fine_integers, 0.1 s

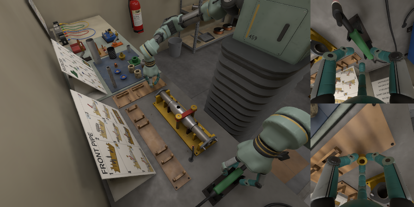R 438 -379 37, 0 -1 -100, -40 92 -1, 21, tips 0 -19 146, 16 9 146, -16 9 146. L 496 257 144, 27 0 -96, 1 100 0, 46, tips 0 31 147, 27 -16 146, -27 -16 147. Base. Camera 764 255 687, -30 -57 -76, -84 53 -7
43773,-37908,3734,6450,-30744,108,2144,0,-1908,14556,1598,922,14604,-1629,904,14590,49613,25680,14436,98,28668,-27,4630,0,3093,14674,2693,-1577,14644,-2689,-1604,14707,0,0,0

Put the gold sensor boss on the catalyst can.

43830,-35919,9078,7270,-30547,63,664,0,-1004,14207,349,179,13957,-388,264,13952,49602,25699,14442,98,28666,-28,4664,0,3066,14671,2776,-1552,14726,-2676,-1604,14713,4,3,2
